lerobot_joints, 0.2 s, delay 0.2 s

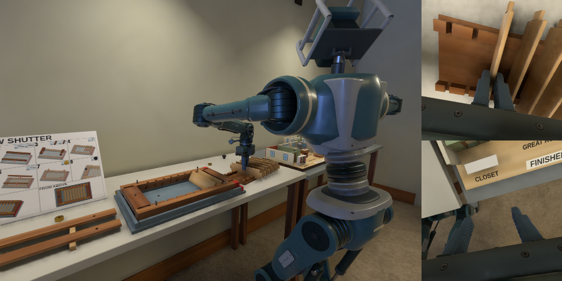R joints 74 89 -76 126 -91 89 32, 329 -374 162, 0 0 -100, 10 -100 0, 63. L joints 83 28 -103 103 -100 75 -85, 413 76 50, 0 -1 -100, 30 -96 1, 9. Torso joints 422. Base. Camera -391 695 388, 87 -45 -19, -46 -89 0
{"right_j1.pos": 74.5, "right_j2.pos": 88.6, "right_j3.pos": -75.8, "right_j4.pos": 125.9, "right_j5.pos": -91.4, "right_j6.pos": 89.2, "right_j7.pos": 31.6, "right_grip.pos": 57, "left_j1.pos": 82.9, "left_j2.pos": 27.6, "left_j3.pos": -103.4, "left_j4.pos": 103.0, "left_j5.pos": -100.2, "left_j6.pos": 74.9, "left_j7.pos": -85.2, "left_grip.pos": 8, "t1.pos": 422.3, "forward.pos": 0.0, "left.pos": 0.0, "turn_left.pos": 0.0}

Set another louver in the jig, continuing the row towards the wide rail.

{"right_j1.pos": 74.5, "right_j2.pos": 88.6, "right_j3.pos": -75.8, "right_j4.pos": 126.0, "right_j5.pos": -91.4, "right_j6.pos": 89.2, "right_j7.pos": 31.6, "right_grip.pos": 57, "left_j1.pos": 83.3, "left_j2.pos": 27.7, "left_j3.pos": -103.2, "left_j4.pos": 103.3, "left_j5.pos": -99.8, "left_j6.pos": 75.3, "left_j7.pos": -85.2, "left_grip.pos": 0, "t1.pos": 422.4, "forward.pos": 0.1, "left.pos": 0.0, "turn_left.pos": 0.0}
